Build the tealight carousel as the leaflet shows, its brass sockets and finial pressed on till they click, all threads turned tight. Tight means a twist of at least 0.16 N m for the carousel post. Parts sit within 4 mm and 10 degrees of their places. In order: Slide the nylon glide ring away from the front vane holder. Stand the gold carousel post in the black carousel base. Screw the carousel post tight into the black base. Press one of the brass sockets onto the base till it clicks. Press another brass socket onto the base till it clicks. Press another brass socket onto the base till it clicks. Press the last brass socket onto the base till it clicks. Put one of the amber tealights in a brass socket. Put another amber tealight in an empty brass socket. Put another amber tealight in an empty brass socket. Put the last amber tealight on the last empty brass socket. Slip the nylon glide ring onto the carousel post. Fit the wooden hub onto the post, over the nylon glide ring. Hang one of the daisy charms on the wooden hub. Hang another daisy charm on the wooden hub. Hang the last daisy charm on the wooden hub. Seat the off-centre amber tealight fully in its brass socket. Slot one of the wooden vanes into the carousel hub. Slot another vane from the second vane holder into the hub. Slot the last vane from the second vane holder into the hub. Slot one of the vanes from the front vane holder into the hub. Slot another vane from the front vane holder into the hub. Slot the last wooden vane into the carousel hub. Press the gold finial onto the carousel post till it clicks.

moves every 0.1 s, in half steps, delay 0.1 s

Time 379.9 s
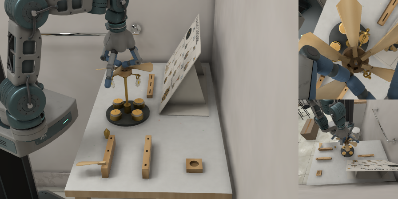C531 R473649553503600507594500466000t500490626i626500636m500510626r377500638e415575503

R496502500502520498500
R496502502502514498500
R498504502502506500500
R500506500
R500506500
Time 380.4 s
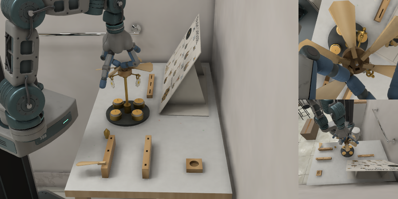C531 R472650553505599509589500455000t500490626i626500636m500510626r377500638e413575502

R500508500
R500510500
R500512500
R500512500
R500508500
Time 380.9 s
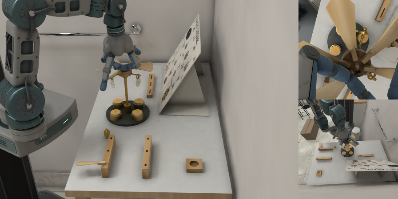C531 R472652553505600509589500455000t500490626i626500636m500510626r377500638e414575502

R500504500
hold
hold
hold
hold
R498502500500510500500
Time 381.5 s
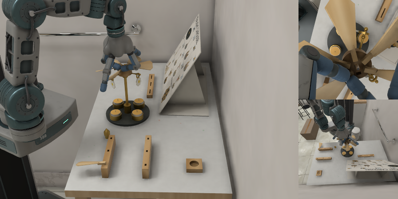C531 R472653553505599509589500455000t500490626i626500635m500510626r377500638e414575502

R496502500500522500500
R496500502500530500500
R496500504498534500500
R494500504498536500500
R494502504500536500500
